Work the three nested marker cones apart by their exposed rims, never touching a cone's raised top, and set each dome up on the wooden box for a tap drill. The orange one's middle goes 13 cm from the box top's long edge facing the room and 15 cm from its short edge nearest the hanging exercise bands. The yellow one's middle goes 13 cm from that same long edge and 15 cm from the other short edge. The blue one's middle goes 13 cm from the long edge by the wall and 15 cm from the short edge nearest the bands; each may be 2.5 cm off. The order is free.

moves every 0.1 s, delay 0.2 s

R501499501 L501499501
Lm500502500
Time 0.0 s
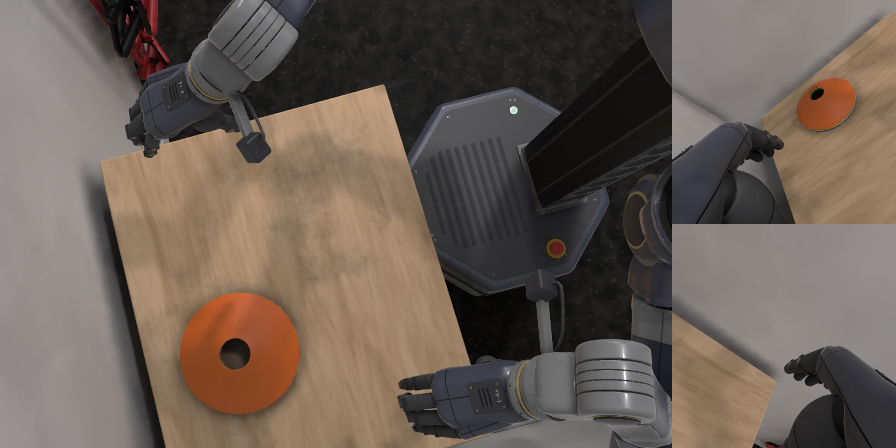C581 R450704314500600500403500476096t515488623i521606624m504606625r487607622l472604602e495693384 L532706237500600500597500524096t515512623i521394624m504394625r487393622l472396602e597715215

Li498500500m500519499r500511501l500502501
Li496500500m500544485r500542494l502524507
Li495500500m501555462r502563467l506554496
Lm502541456r503551448l507561468
Li498500500m502517469r502523457l505538455
Ll501511465
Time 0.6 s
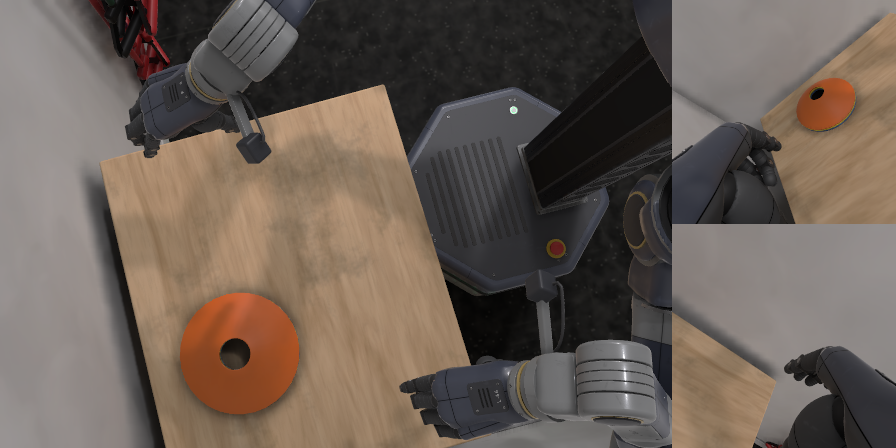C581 R450704313500600500403500476096t515488623i521606624m504606625r487607622l472604602e495693384 L532706237500600500597500524073t515512623i516395624m505452591r489457591l477451597e597715215

Lm500501494l500500486
Lm500500496r500500498l500499494
Rm500498500 Lr500500498
Ri498500500m500481499r500489501l500498501 Lr500500498
Ri496500500m500456485r500458494l502476507 Lr500500498
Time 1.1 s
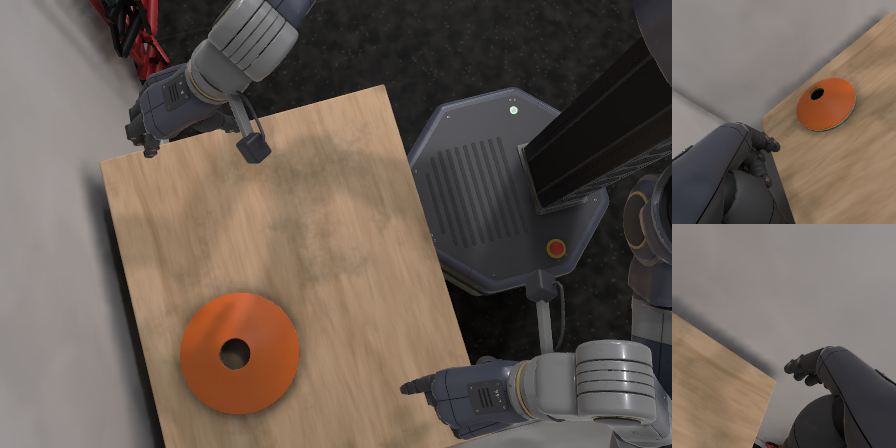C581 R450704313500600500403500476096t515488623i521606624m504606625r487607622l472604602e495693384 L532706237500600500597500524072t515512623i515394624m506456575r490461569l478461561e597715215

Ri495500500m502445462r502437467l506446496
Rm502459456r503450448l507439468 Lr500500498
Ri498500500m502483469r502477457l505462455 Lr500499499
Rl501489465 Lr500499499
Rm500499494l500500486
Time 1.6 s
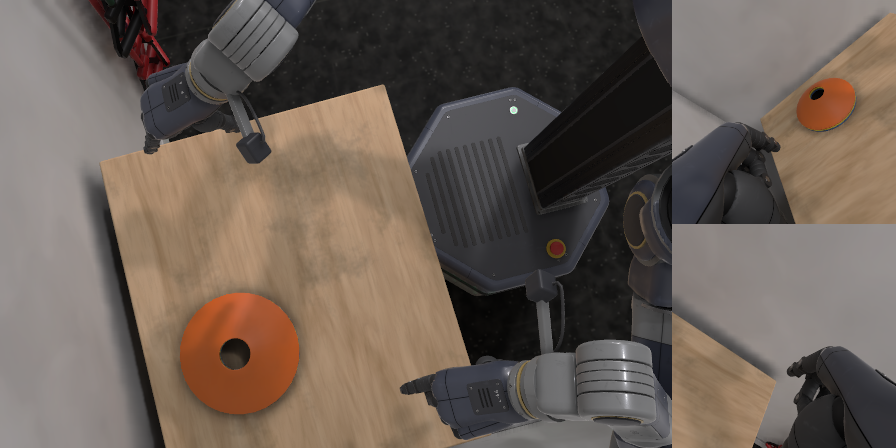C581 R450704313500600500403500476071t515488623i516604624m506544581r490540575l479538577e495693384 L532706237500600500597500524072t515512623i515394624m506456575r490460567l478461560e597715215

Rt500501500i500499500m500500496r500501495l500501494 Lt500499500i500501500
R501501500t500509501i500491501m500500497 L500503501500500502500t500491502i500509502
R501503499499500500500t500513501i500489501 L499509500500499505500t500488501i500512501e512514509
R502505495498501500500t500514499i500485495 L498517499501498509500t500486499i500515496e525525517
R502508492497501500500t500512493i500486489 L497524498502498514500t500489495i500512492e537534530
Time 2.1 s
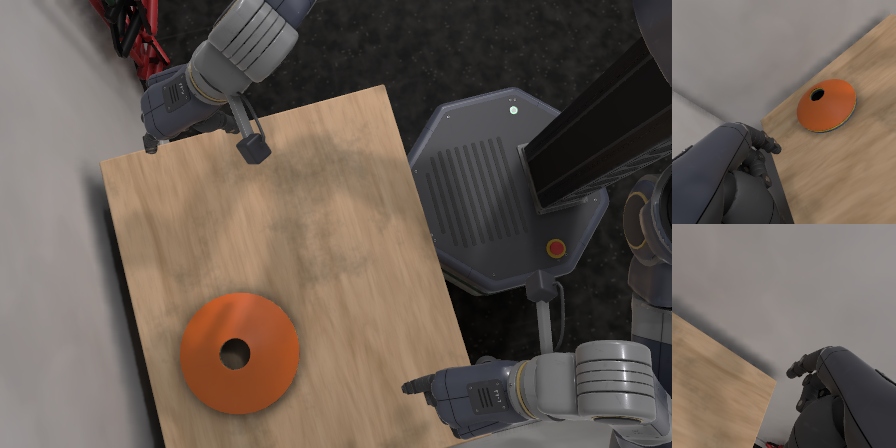C581 R450705313500600500403500476060t515496624i516597625m506544575r490540567l478539560e495694384 L532708237497600501597503525060t515505625i516403625m506456575r490460566l478461560e600718217

R503512488496501499500t500513486i500486483 L497528498502497516500t500489489i501514483e542543544
R503515486496502499500t501511485i500496493 L496530498502497517500t501488484i500507490e538546558
R503517484495502499500t500505491i500497494 L495529499501497517500t500495491i500503493e530544568
R503518483495502499500t499501498i500499500l501500499 L496527499501497516500t500496493i500501497e519538573
R503517484495502499500t499499500i500500499 L495525500502498515500t499498500i500502499m500500498r500500499l501500499e505532575
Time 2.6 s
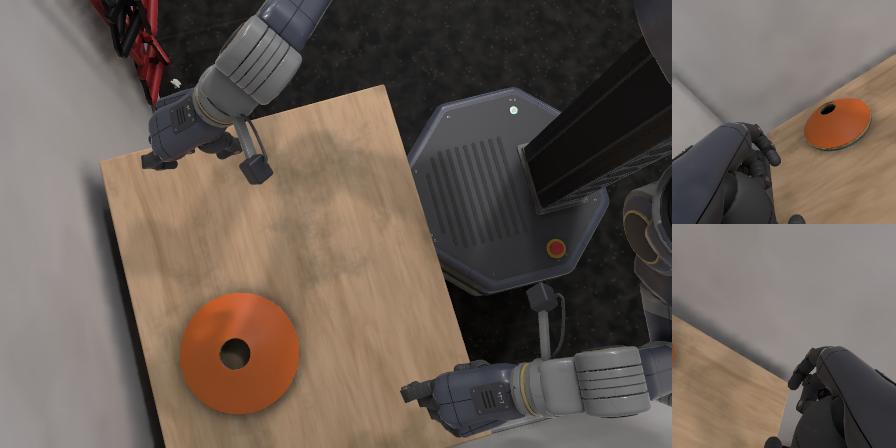C581 R451712305502600492402500479032t516515609i516580611m506544575r490540566l478539560e496699381 L528724235468595504591529530032t516486610i516421610m506456575r490460566l478461560e620741244

R503516484495502499500t500501500i500499500m500500499 L491521503502498513500t500499499i500499500m500500499r500500499e492525567
R503516485495502500500t500503499i500498499m500500497r500500498l500500498 L488516505502499512500t500498500i500502499m500500499r500500499e492514552
R503516484495502500500t500500499i500501500m500499500r500500499l500500501 L484515508502500511500t500501500i500499500m500500501r500500501e501505537
R504520479494502499500t500502500i500499500m500500499r500500499l500500499 L474513515503501511500t500499499i500502499m500500499r500500499l500500499e502501522
R504524476493503499500t500501500m500500498r500500498l500501498 L464510520505502511500t500498498i500502499m500500497r500500497l500500498e493503510
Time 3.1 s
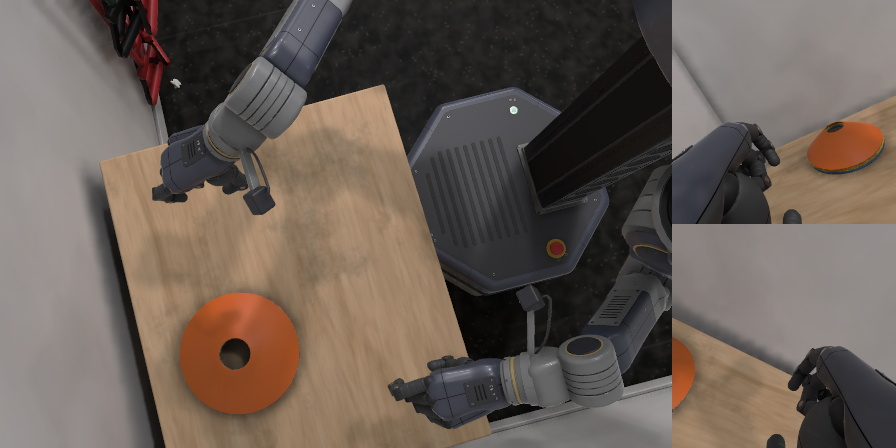C581 R452722295503599483401500483030t515516608i516578609m506544573r490540565l479539559e498705377 L520735237445583506580550534029t516484609i516423608m506456574r490460566l479461559e621752276

R505525475493503499500i500498499m500500497r500500497l500500497 L457508516506503506500l500500497
R504524477493503499500m500500497l500500498 L457507508507503500500t500501499i500499500m500500502r500500502l500500501
R503519481494502499500m500500497r500501498l500500498 L465507499506502496500r500500502
R503514486496501499500r500501498 L475507492505501493500r500500502e420498528
R503511489496501500500t500499500i500501500m500500505r500500504l501500503 L481505489504500493500m500500501e436491511
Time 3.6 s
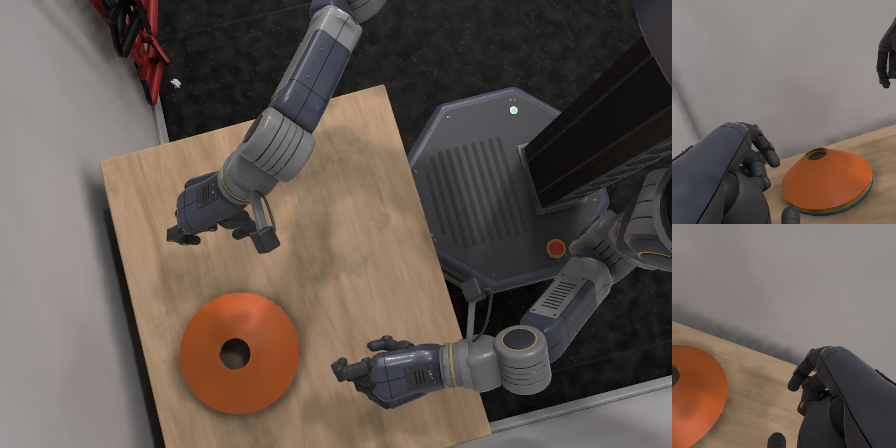C581 R454735281504596471401500488028t515517608i516577609m506544569r490540562l478539556e502712371 L499740242440578517578551536029t516483607i516423608m506456574r490460565l479461559e594757288

R504512487496502500500t501500500i500500499m500500503r500500502l501500502 L481504486504500492500e444488500
R504516483495502499500m500500501r500500501l501500501 L474507480506501488500e437481491
R503519480494502499500i500499500m500500497r500501498l500500498 L468510473507501485500e434473482
R503519481495502499500t500499499i500501500m500500503r500500502l500500502 L466510472507501485500e442470476
R503517485496502499500r500500502l500500502 L467510473507500485500e453469472
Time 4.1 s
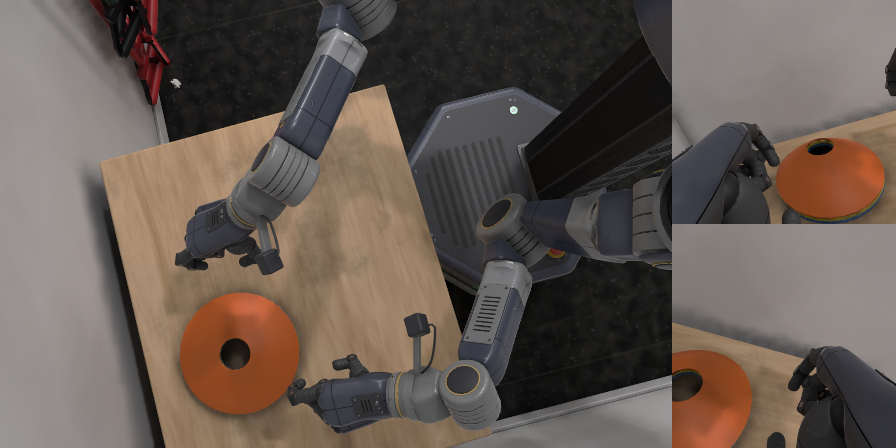C581 R455743272504593463400501491028t516517608i516577608m506544571r490541563l479540557e505716366 L485745233458587527587530540030t516484607i516423608m506456575r490460566l478461559e559748286

R503513492496502499500t500499499r500499503 L469509473506500485500e462468470
R502510498m500500501l500500501 L472508476506500487500
R500507502 L479506483504500490500
R500504502 L486504490502500494500
R501501502 L493502496501499497500
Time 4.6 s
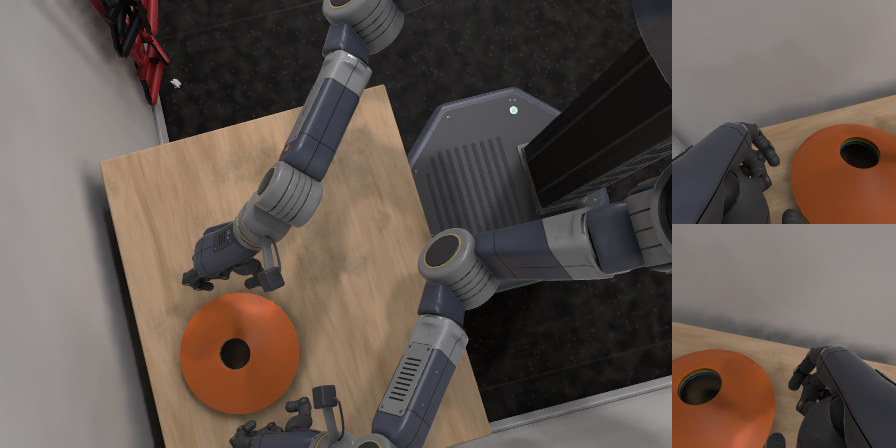C581 R456751267505591458400502493030t516516607i516578608m506543575r490540566l479539559e508719364 L470750219482591538592501540030t516484607i516423608m506456575r490460566l478461559e539731271

L499500500
hold
hold
hold
hold
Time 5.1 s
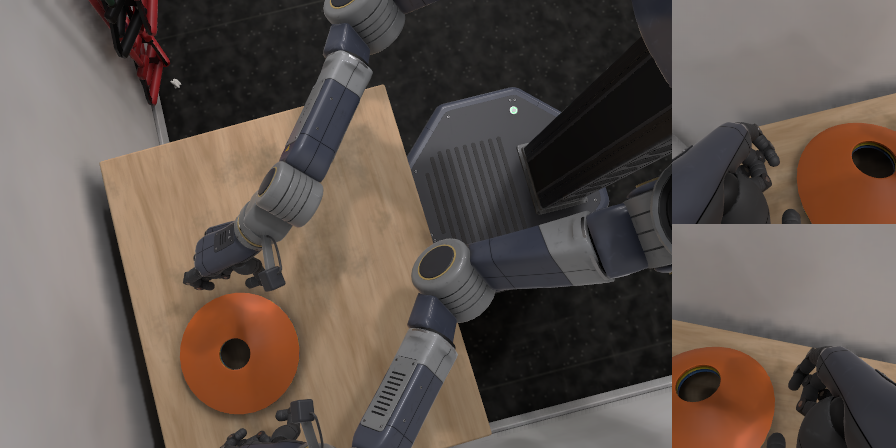C581 R456751268505591458400502493030t516516607i516578608m506543575r490540566l478539559e508720364 L468751218485591539591498541030t516484607i516423608m506456575r490460566l478461559e538729269

L500499502
R501498502
L501498502
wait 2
R501500501 L501500501
R501505500 L501506502
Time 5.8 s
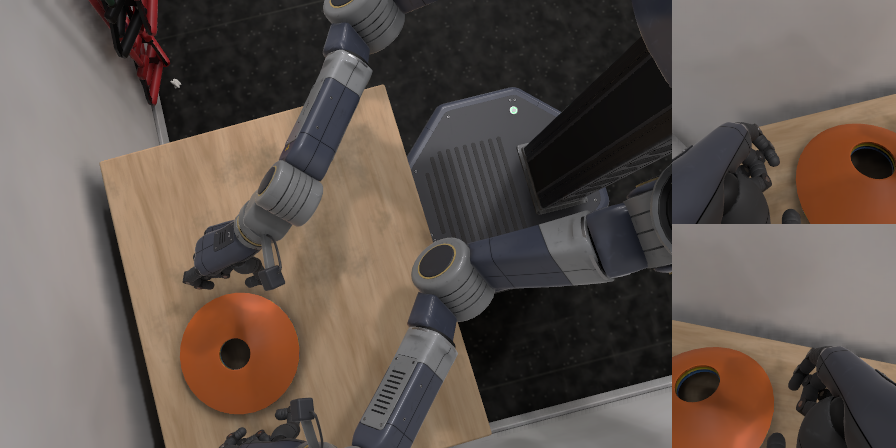C581 R456751268505591458400502493030t516516607i516578608m506543575r490540566l478539559e508720364 L468751218484591539591498541030t516484607i516423608m506456575r490460566l478461559e538729269

R501513500499500501500 L501513502500500501500
R502522500 L500522503
R501528500 L500528503
R502527499e504505498 L501527503
R502524500 L501524503
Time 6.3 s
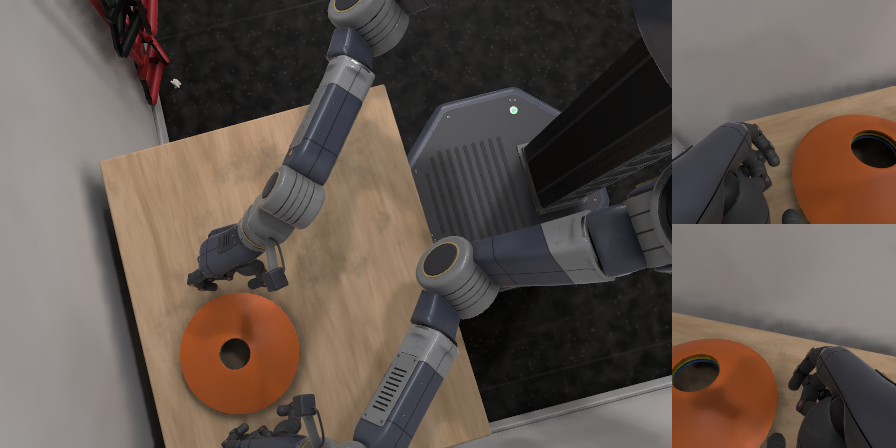C581 R456760267504590457400501493030t516516607i516578608m506543575r490540566l478539559e510723364 L468760219484591539591499540030t516484607i516423608m506456575r490460566l478461559e541733270

R501518500 L501518502
R501511500 L500511502
R501504501 L500504501
hold
L501499501
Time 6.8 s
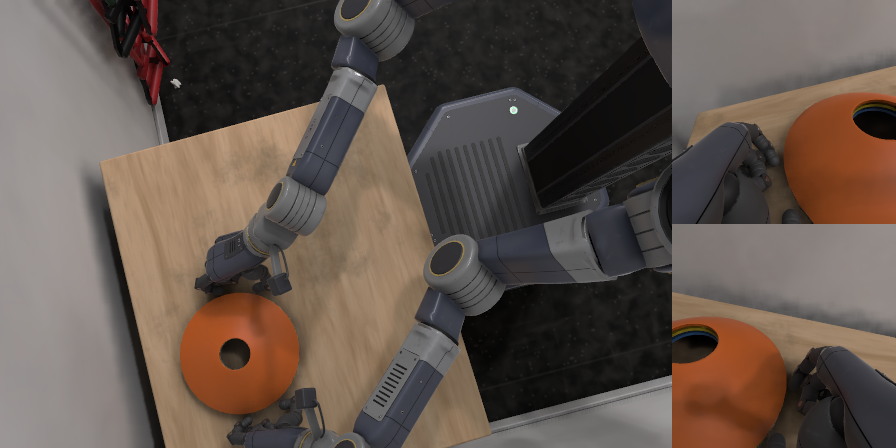C581 R456769267504590458400501493030t516516607i516578608m506543575r490540566l478539559e512725364 L468769220484590539591499541030t516484607i516423608m506456575r490460566l478461559e543735271

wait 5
L501498501
hold
R501500501 L501499501
hold
L501500501
R500501501 L501501501
R500502501 L501501501
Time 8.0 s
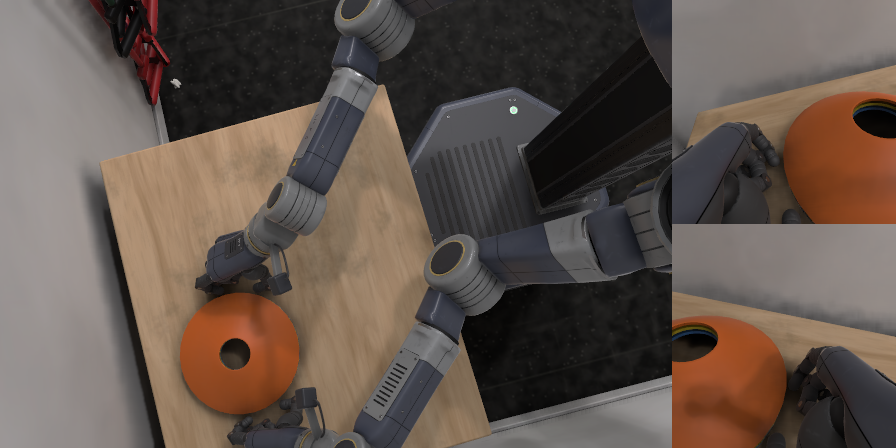C581 R456769267504590457400501493030t516516607i516578608m506543575r490540566l478539559e512725364 L468769220484591539591499541030t516484607i516423608m506456575r490460566l478461559e543736271

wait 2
R501499501
hold
R501500501 L501500501
R501501501 L501501501
R501501501 L500502501
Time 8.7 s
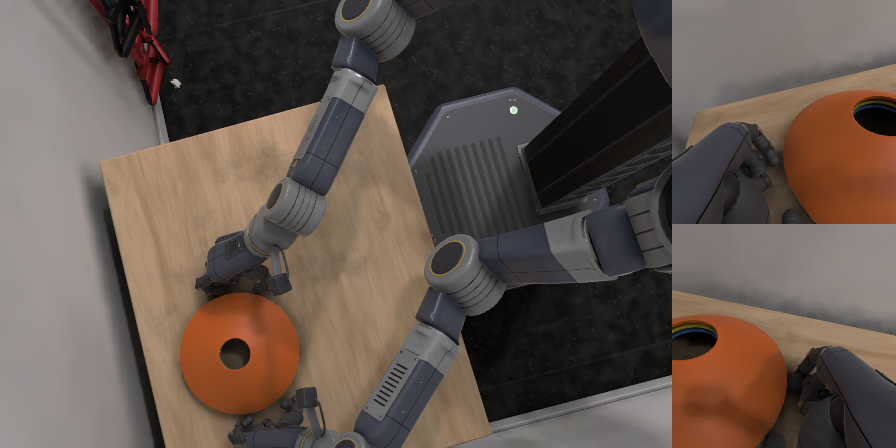C581 R456770267504590457400501493030t516516607i516578608m506543575r490540566l478539559e512725364 L468770220484591539591499541030t516484607i516423608m506456575r490460566l478461559e544736271

R501501501
Li500499500
hold
L501501501
R501501500t499500500 L500500502
R501500497 L499499505
R501499495 L497499507
R501499493 L497499507
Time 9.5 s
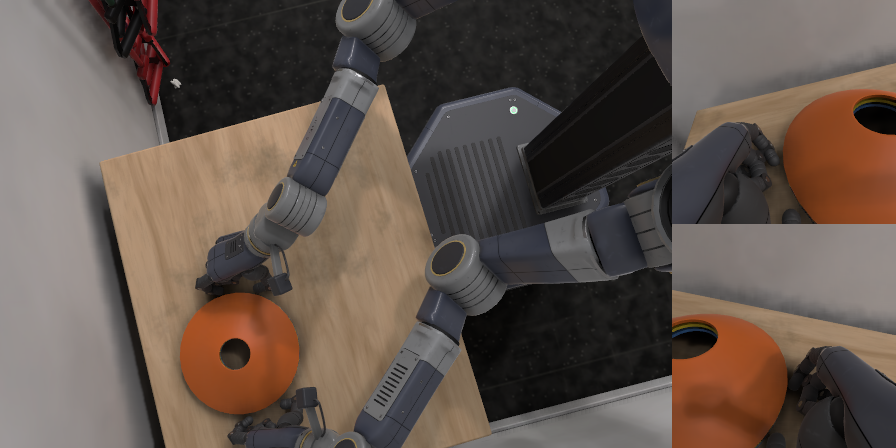C581 R456770266504590457400501493030t516516607i516578608m506543575r490540566l478539559e512725363 L468770220484591539591499541030t516484607i516422607m506456575r490460566l478461559e544736271

R501499495 L499499506
L500499504
R502497499500500500500 L500496504500501500500
R502492499t501500499 L500491503i500501500
R502485499 L500486502
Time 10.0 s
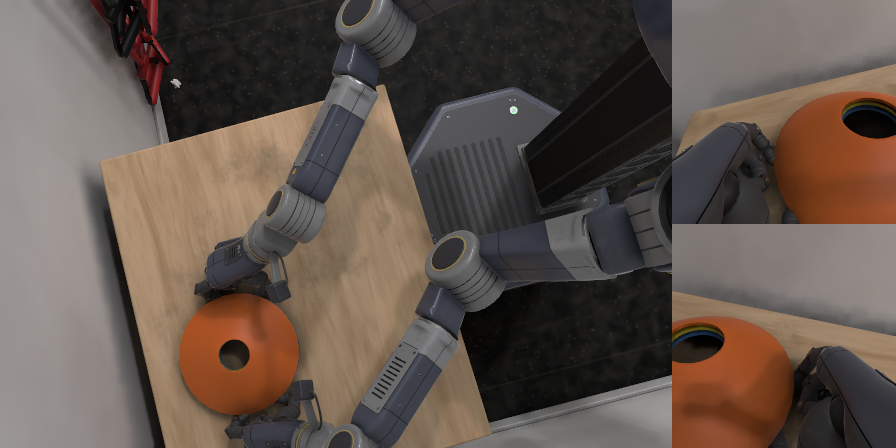C581 R456770264504591458400501494030t515516607i516578608m506543575r490540566l478539559e512724361 L467770222484591539591499541030t516484607i516421607m506456575r490460566l478461559e544736273

R502481500i500500499 L500482502
R502484500t500499500 L501484502
R501491500
Ri500499500 Li500502500
L500499502
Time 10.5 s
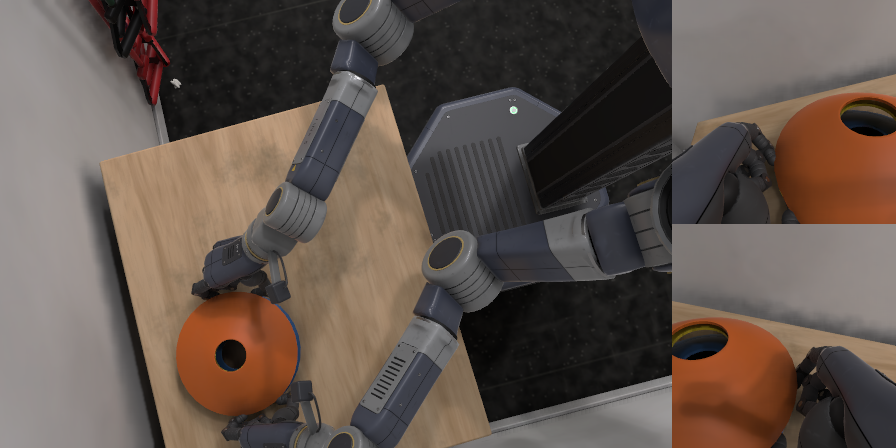C581 R456763264504591458400501494030t516516607i516578607m506543575r490540566l478539559e511722361 L467763222484591539591499541030t516484607i516421607m506456575r490460566l478461559e542735272

hold
Rt501500500
R502495500 L501496502
R504489500 L502490502e495496501
R508482499i500499501 L507483502
R515478499e496495501 L514478502t501500500
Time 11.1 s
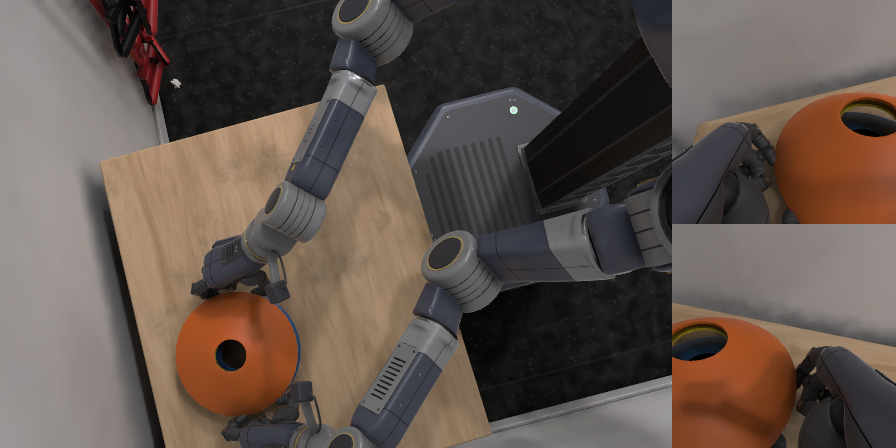C581 R456762264504591458400502494030t516516607i516578607m506543575r490540566l478539559e510722361 L467762222484591539591499541030t516484607i516422607m506456575r490460566l478461559e542734273

R523480498 L523480501
R532487497 L531489500
R538494497 L536496499t501499500
R540499496 L538499499
R540501496i500498500e506507498 L539500499i500502500
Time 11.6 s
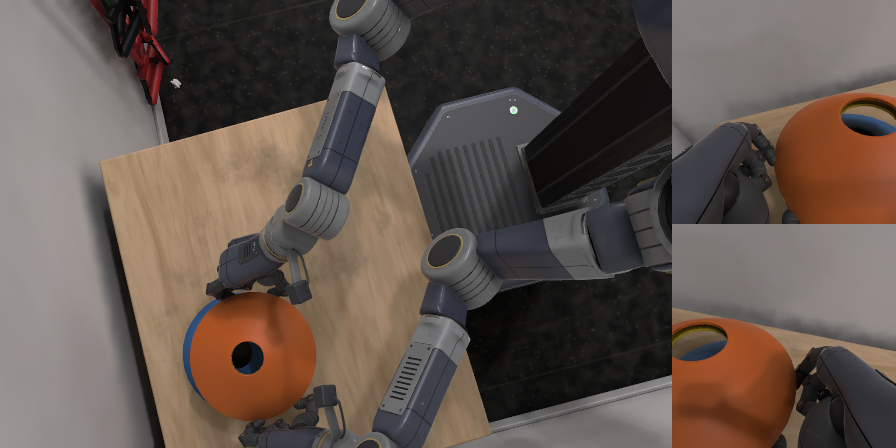C581 R468754263504591458400501494030t515516607i516578608m506543575r490540566l478539559e511724363 L478754221484591539591499541030t516484607i516422608m506456575r490460566l478461559e544737273

R541502497e506506498 L539502499
R540503497t502500500 L538504499t501500500
R540506497 L538507499
R539509496i500498499 L537510499
R537513496 L536513499e513510502
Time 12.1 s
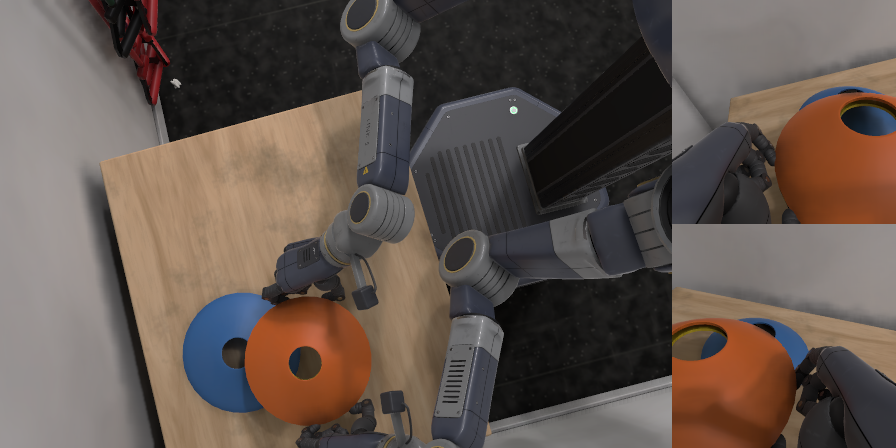C581 R489755261503591458400501494030t516516607i516578608m506543575r490540566l478539559e515729361 L499755219484591539591499541029t516484607i516422608m506456575r490460566l478461559e552743274

R537515497 L535515499
R536516497e510507495 L535517500
R534516497 L533517500t501501500
R529515497 L528516500
R521514498 L519515501
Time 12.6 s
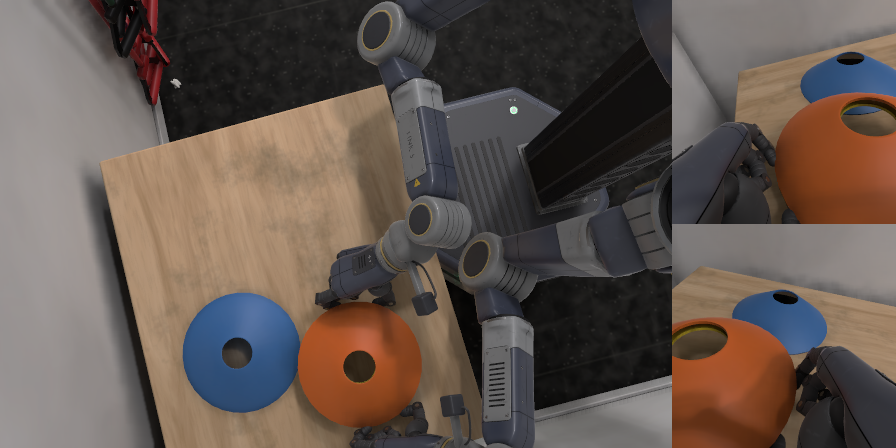C581 R508763259504591458400501494030t516516607i516578607m506543575r490540566l478539559e521734359 L519763218484591539591499541029t516484607i516422608m506456575r490460566l478461559e561749275

R511513499 L510513502
R504509501 L504509501i500502499
R502504504 L503504498
R501500506t501501499i500498500 L504501495
R500499508t500500499 L504500494i500499500
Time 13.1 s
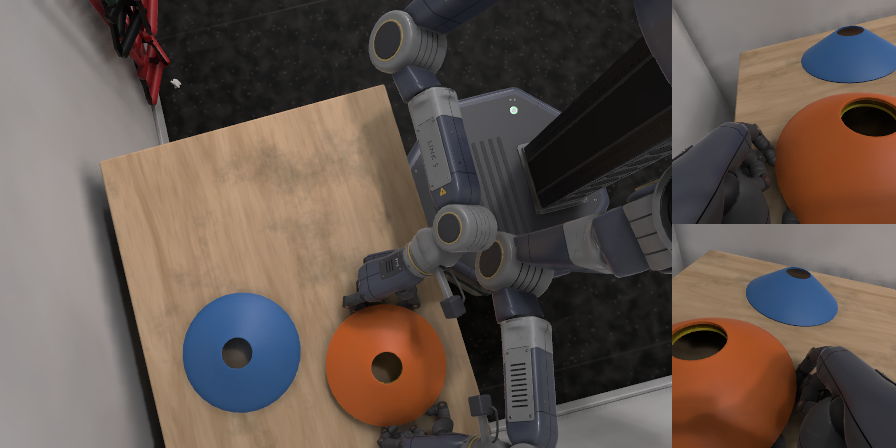C581 R515770259504591458400501493030t517516607i516577607m506543575r490540566l478539559e525737359 L525770217484591539592499540030t516484607i516423607m506456575r490460566l478461559e565750275

R500499506t499500500i500501500 L503499496
R500500503
R500500502 Lt499500500
Ri500501500
hold
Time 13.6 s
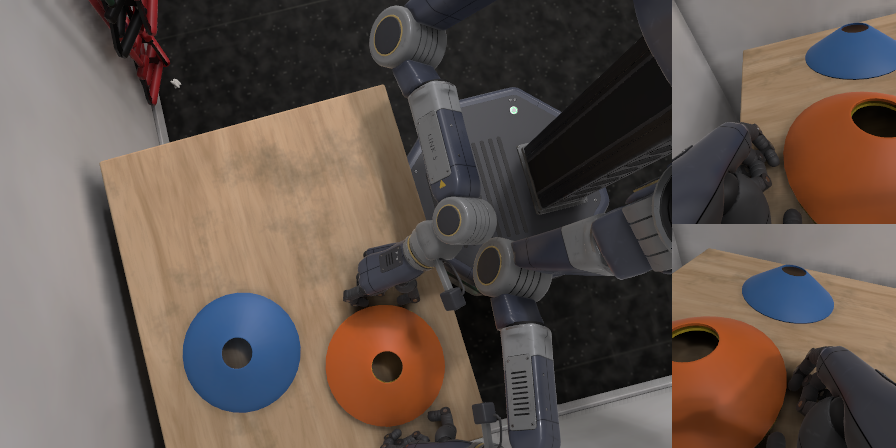C581 R515770262504591458400501493029t516516607i516577607m506543575r490540566l478539559e525738361 L527770214484591539592499540030t517484607i516423607m506456575r490460566l478461559e564750274

R501499500 L500500502
R500500498 L499500503t499499500
R500500496 L498500504
R500500496 L498500505
R500500496 L498501505
R500500496i500500501 L498501505
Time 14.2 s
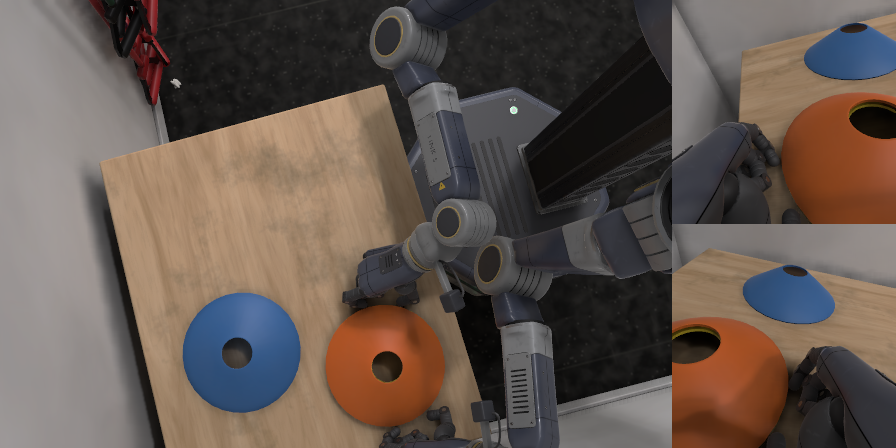C581 R515770260504591458400501493030t516516607i516578607m506543575r490540566l478539559e525737360 L526770216484591539592499540029t516483607i516423607m506456575r490460566l478461559e565750275

R501500497t499500500 L498501505t500501500i500499501
R501501498i500500501
R501498498 L499498503
R501493499e496495497 L500493503i500501501
R502487499t501499500 L500487503
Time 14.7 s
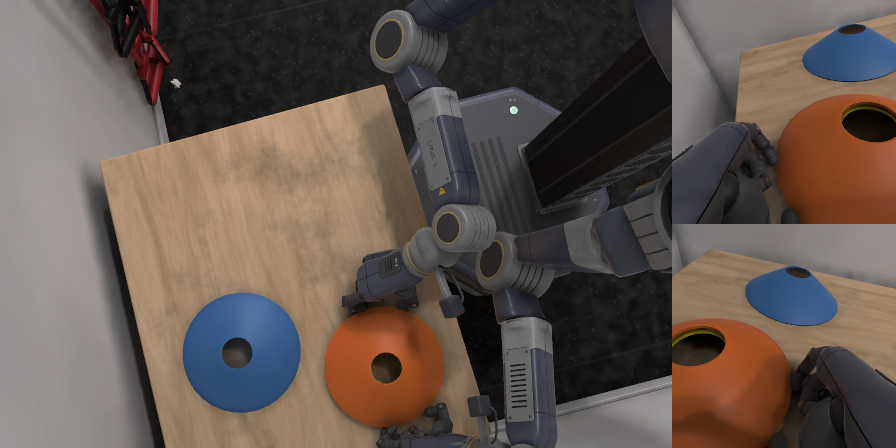C581 R515770259504591458400501494030t515516607i516578607m506543575r490540566l478539559e525736359 L525770217484591539591499541030t516484607i516421607m506456575r490460566l478461559e565750275

R502482500 L500482503
R502484500 L501484503t501500500
R501491500 L501492502
Li500502499
hold
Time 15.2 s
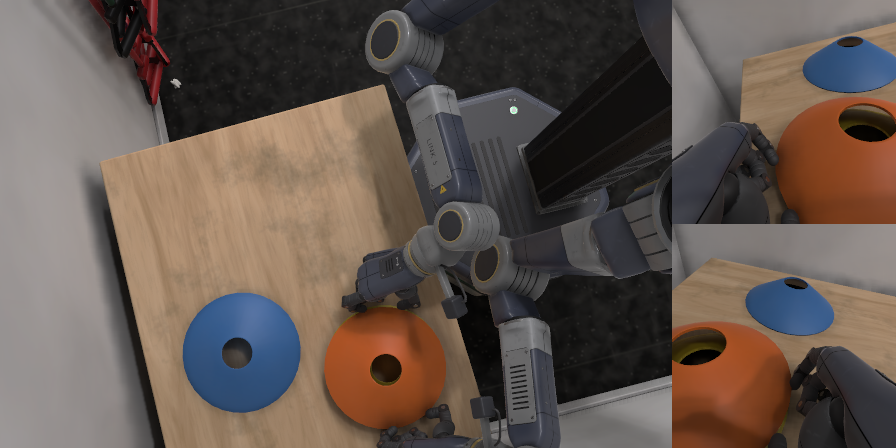C581 R515764259504591458400501494030t515516607i516578608m506543575r490540566l478539559e523734357 L525764217484591539591499541030t515484607i516421608m506456575r490460566l478461559e563749274

Ri500499499 Lt501501500
R501495501 L500495503t502501500i501502499
R501489502t502500500 L499489504
R500483506 L499483508t502500500
R499479510 L498479512i500502500e492497502
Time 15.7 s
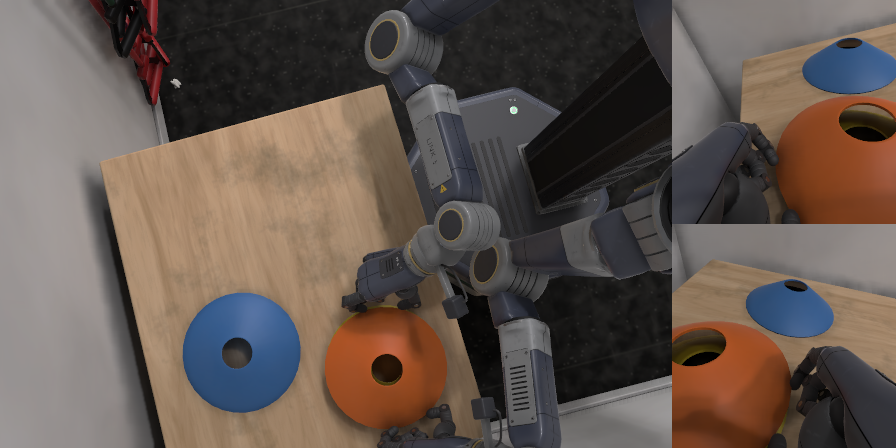C581 R514762259504591458400501493030t515516607i516578607m506543575r490540566l478539559e522734357 L525763217484591539591499540030t516484607i516422607m506456575r490460566l478461559e562749273

R497481515 L496481517
R496487519e494501513 L495486521
R496493521e495503516 L495492523
R496497520e498505517 L495497522
R496499520e500506518 L496499521i500501501
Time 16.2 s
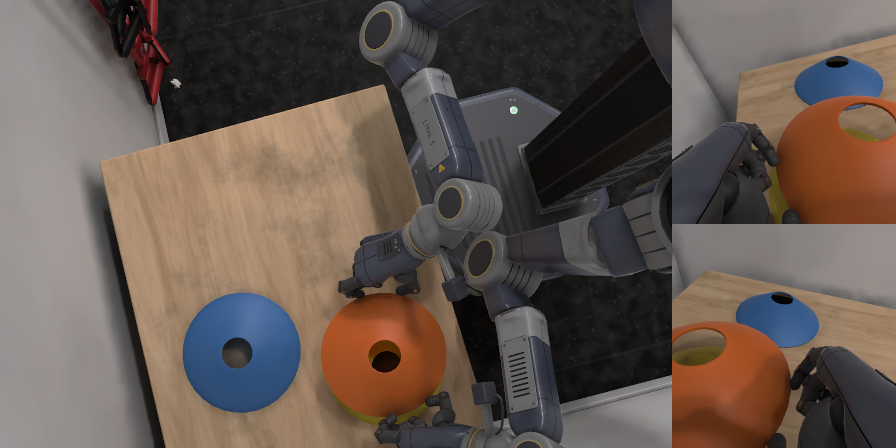C581 R513754266504590458400501493030t516516607i516578607m506543575r490540566l478539559e520734363 L523754225484591539592499540030t516484607i516423607m506456575r490460566l478461559e561749277

R496500520t502500500 L496500521
R496500520 L495500521
R497500520i500499501 L495500521t501500500i500501500
R496500520 L495500522
R496500520 L495500521
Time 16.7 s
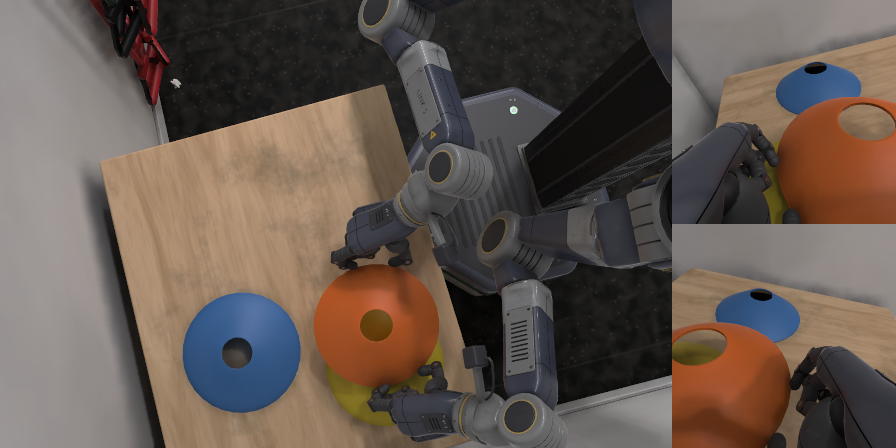C581 R510754277504590458400501493030t516516607i516578607m506543575r490540566l478539559e521738373 L520754236484591539592499540030t516484607i516423608m506456575r490460566l478461559e569752285

R496500520e503505519 L496500521i500500499
R496501520e503504519 L496500521
R497502519t502499500 L495501521
R497502519i500500499 L495502520
R496502520 L496502520t501500500
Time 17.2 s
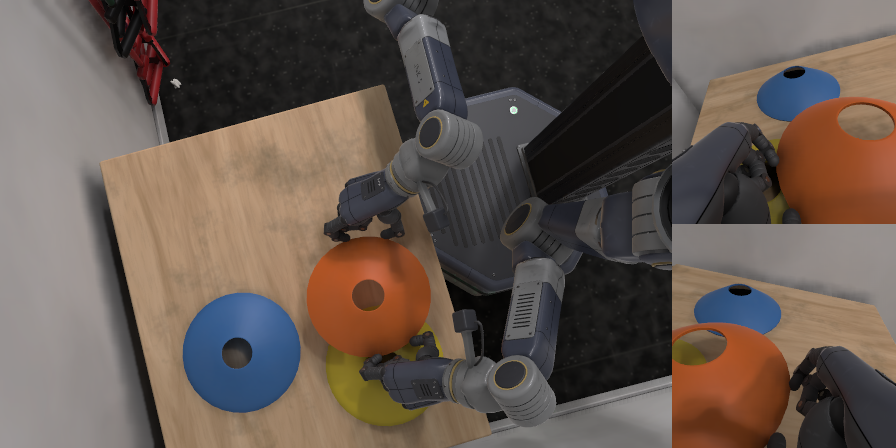C581 R507755288504590458400501493029t516516607i516578608m506543575r490540566l478539559e524742384 L518755247484591539592499540030t516484607i516422607m506456575r490460566l478461559e580755289

R496503520t501500500 L496503520
R496504519 L495504520
R496504519e511505519 L495504520
R496504519e511504519 L496504520
R497505519e513504518 L496505520
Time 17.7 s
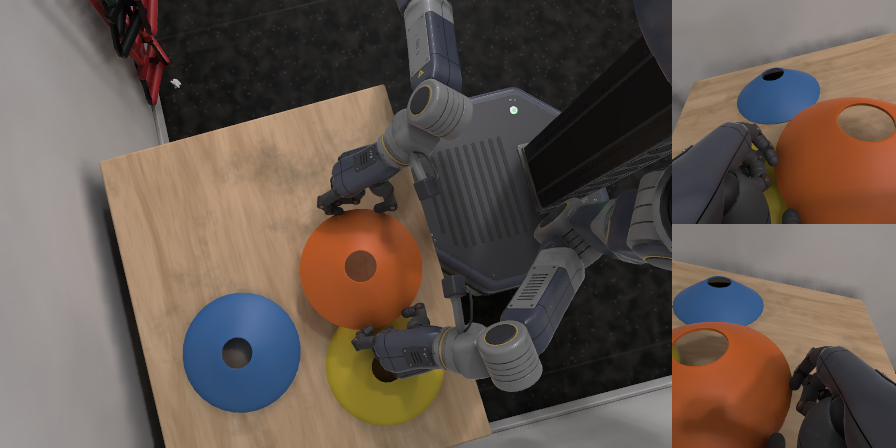C581 R505757299504591458400501493030t516516607i516578607m506543575r490540566l478539559e531745394 L515757257484591539592499540030t516484607i516422607m506456575r490460566l478461559e595757287

R497505518 L496505519
R496505518 L496505519
R496505519i500500501 L496505520
R497505519 L496505520
R497505518 L496505519
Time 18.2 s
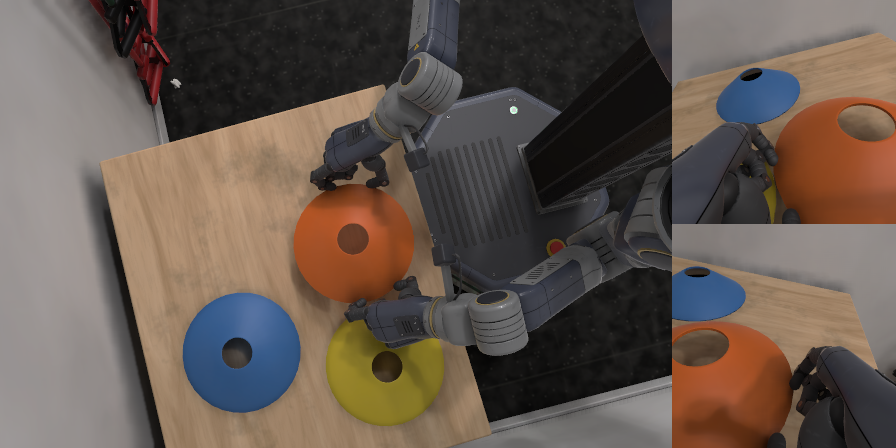C581 R502760309504591458400501493030t516516607i516578607m506543575r490540566l478539559e539748404 L513760268484591539592498540030t516484607i516422607m506456575r490460566l478461559e606756281

R497505518 L495505519t500500499
R497505518e508495520 L495505519
R497505518 L495505520
R497505518i500499500 L496506520t500501500
R497505518 L496506520
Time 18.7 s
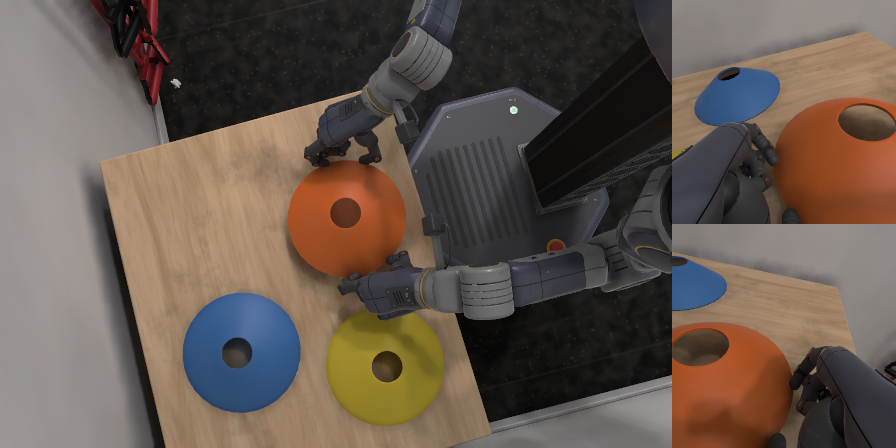C581 R499763320504591458400501494030t516516607i516578608m506543575r490540566l478539559e546746415 L510763278484591539592498540029t516483607i516422607m506456575r490460566l478461559e609755278

R497505518 L495505519i500502500
R497506518 L495505520
R497506517 L496506519
R498507514 L496507516
R499508510 L497508512
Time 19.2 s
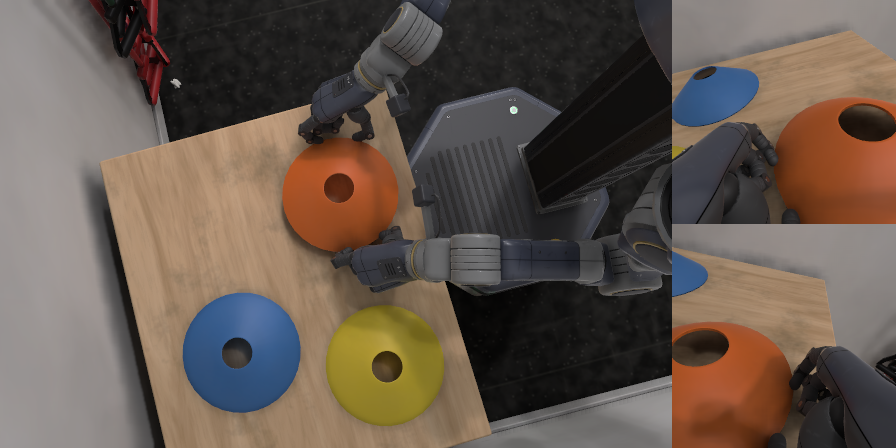C581 R497766331504591458400501494030t515516607i516578608m506543575r490540566l478539559e550741426 L507766289484591539591498540030t516484607i516422607m506456575r490460566l478461559e610755275

R500509504 L499509506e502499493
R501508502 L501508501
R501503503 L502503497
R501501505i500499500 L503500494
R501501507 L503500492
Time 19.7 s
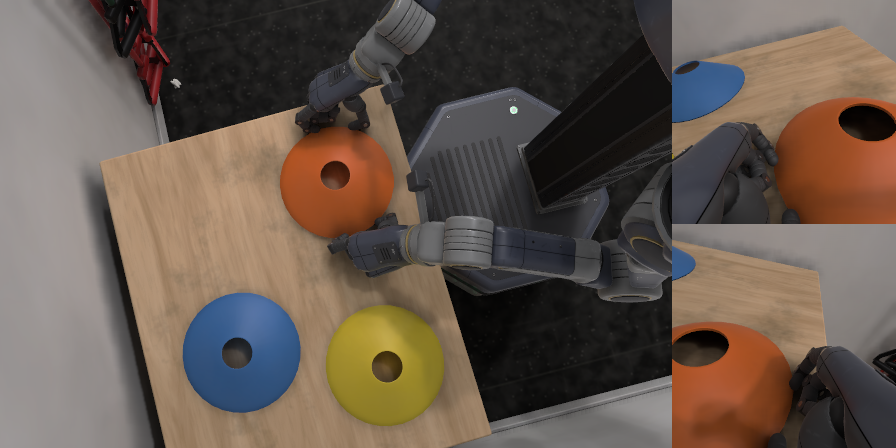C581 R496770335504590458400501493030t516516607i516578608m506543575r490540566l478539559e553739430 L507770293484591539592498540030t516484607i516423607m506456575r490460566l478461559e611755273

R501500507t499500500 L502500494
Li500499500
Ri500501500 L501500499
hold
Rt499500500
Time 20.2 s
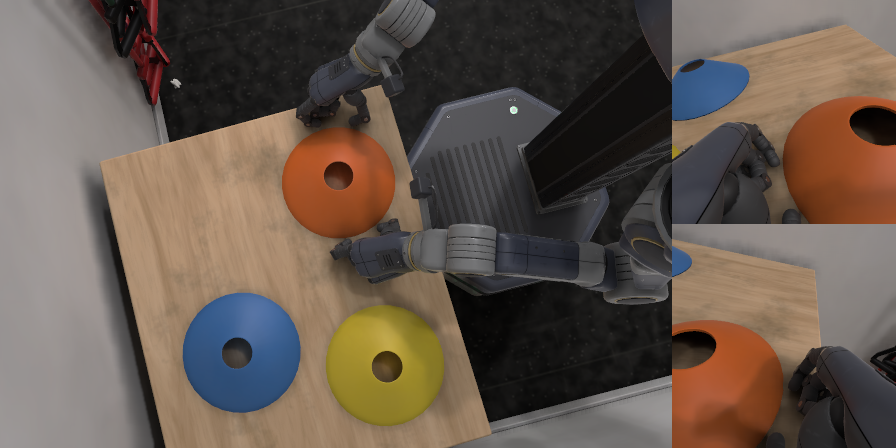C581 R496770337504591458400501493030t516516607i516578607m506543575r490540566l478539559e553738432 L507770290484591539592499540030t516484607i516422607m506456575r490460566l478461559e612754273

hold
Ri500501500 Li500499500
L501501499
Rt499500500
Lt499500500
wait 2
R500492500 L501492498i499500501
R500482500t497496504i498505506 L501483497t497504504i498495506
R500472500t499492512i499512517 L501472497t499508512i499488517
R499465499t500484516i499519516e483497496 L500465495t500516516i500481516
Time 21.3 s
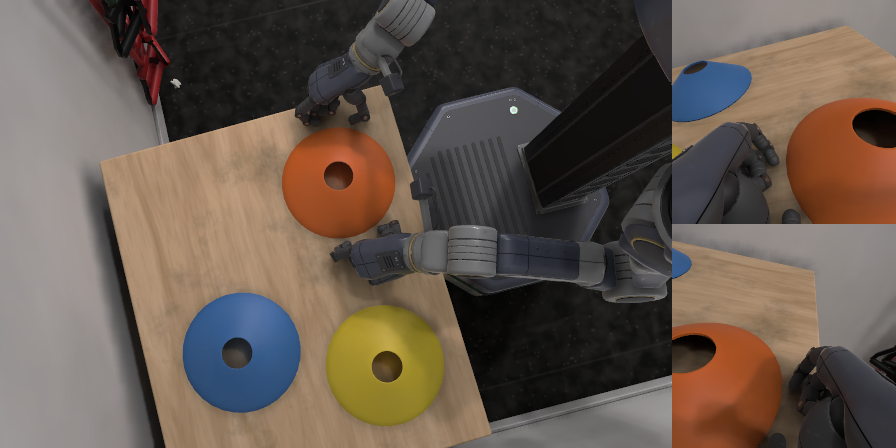C581 R496767337504591458400501493031t515515608i516579609m506543575r490540566l478539559e552738431 L508767289484591539592499540031t515485608i515421609m506456575r490460566l478461559e611755274

R495467491499500500500t500477511i501521508e475500488 L496466487501499500500t501522512i501479508
R490473480498501500500t502481505e469504479 L490473477502499501500t500519504
R485485469496502500500t502490500e468505472 L485485468503498502500t500510500
R482494462496502500500t500496499e471504469 L482495463504498502500t500504499
R482498460496503500500e472501468 L481499461504498502500
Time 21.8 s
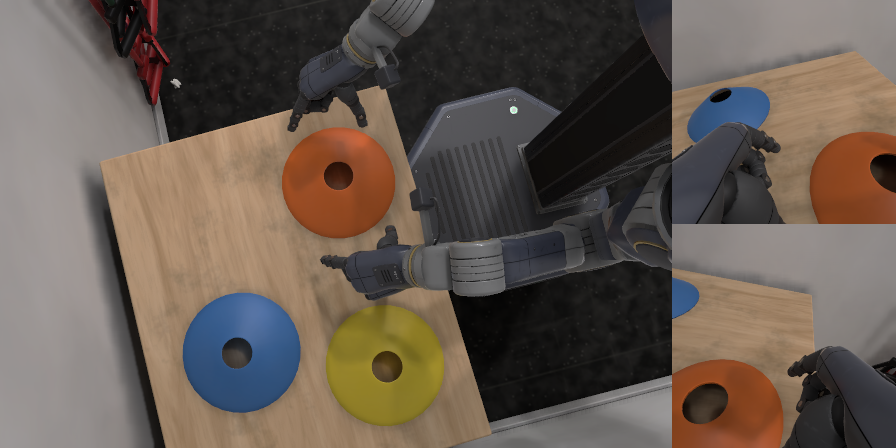C581 R491752329504589455400501495071t516489623i515606624m506543575r490540566l478539559e538739422 L503752280482589541591499542070t515511623i515395624m506456575r490460566l478461559e592757288

R482499460495503501500e474498470 L481499461503498502500t500501500
R481499461495502501500e476496471 L482499461503497502500
R481498461495502501500e477494471 L482498461503497503500
R481498461495503501500e478493470 L481498462503498503500
R481499461495503501500e481492470 L481499461504497503500
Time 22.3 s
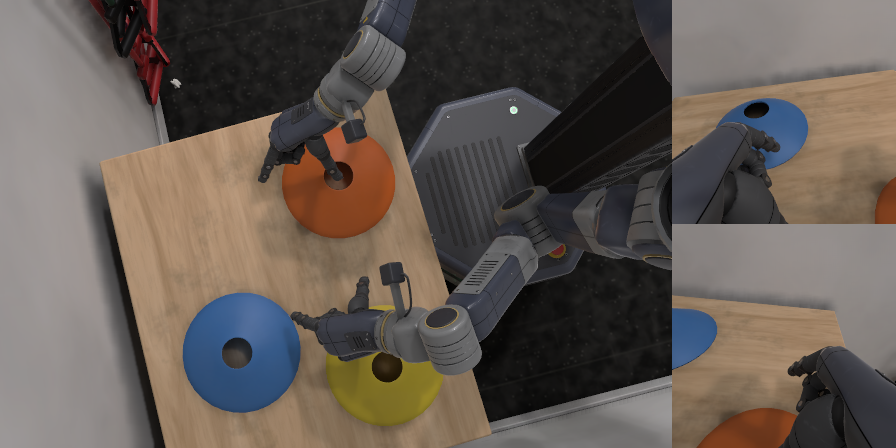C581 R480751307502585448400501499072t515487623i515606624m506543575r490540566l478539559e523737405 L492751258477585547589499546072t515512623i515395624m506456575r490460566l478461559e569752292

R481499461495503501500e483490470 L481499461504497502500
R481498461495502501500 L482498462503497502500
R481498461495502501500 L482498462502497503500
R481498462495503502500 L482499462503497503500
R482499464496503502500 L482499463503498503500
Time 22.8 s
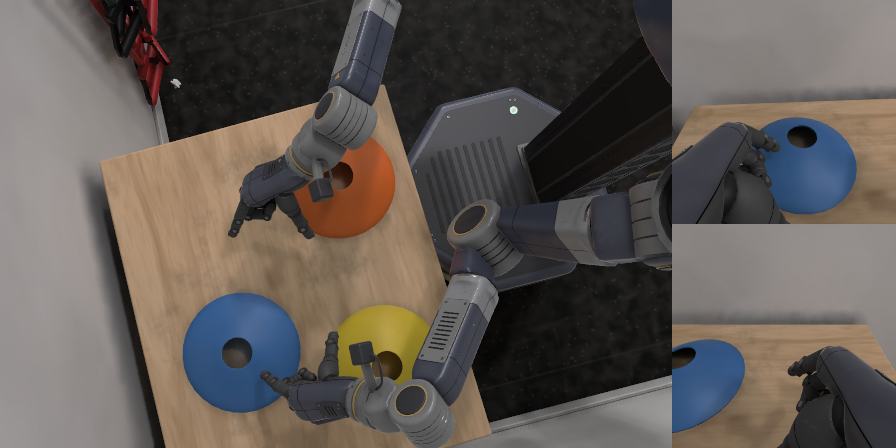C581 R468750284499580440400501504072t515487623i515606624m506543575r490540566l478539559e513732388 L480751236471580552587500550072t515512623i515395624m506456575r490460566l478461559e551743283

R483499467496502501500e490486472 L484499467502498502500
R487499476497501501500 L489499476502498502500
R491498486498501501500 L493498485
R496498494 L497498493500499501500
hold
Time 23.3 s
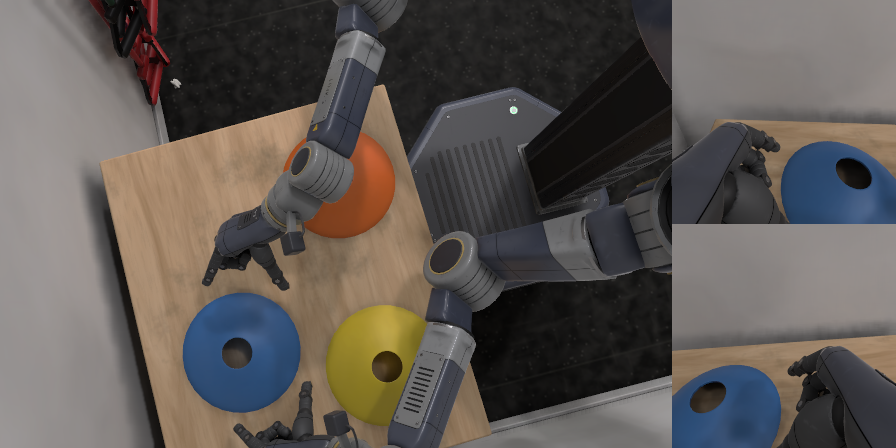C581 R460750268496577436400500507072t515487623i515606624m506543575r490540566l478539559e509726374 L472750220467576555586500552072t515512623i515395624m506456575r490460566l478461559e543735271

hold
R500500502 L500499502
hold
hold
hold
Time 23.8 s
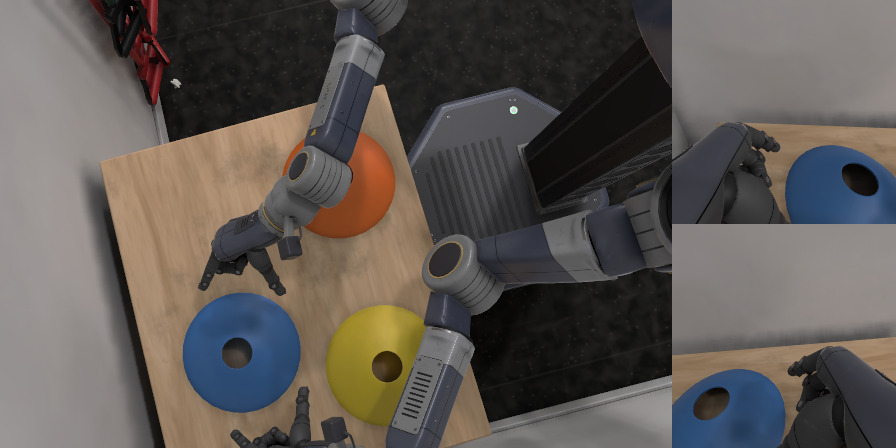C581 R460750268495577436400500507072t515487623i515606624m506543575r490540566l478539559e509726374 L471750220466576555585501552072t515512623i515395624m506456575r490460566l478461559e543735271

R501500501 L501498502
hold
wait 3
R500507500 L500507503500499499500
R501517499 L499517504
R502526498 L499526504
